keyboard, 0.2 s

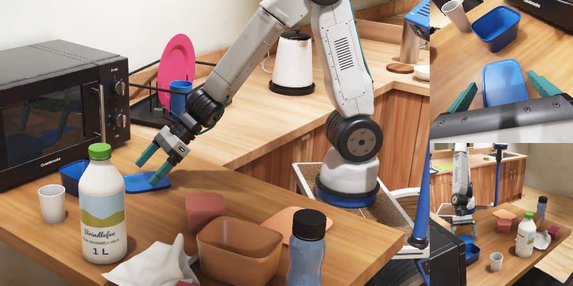R -160 698 1475, -66 70 -27, -38 0 93, 110. Camera 732, 1 38 92, 100 -2 0

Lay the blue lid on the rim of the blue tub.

> a2 f12 s1
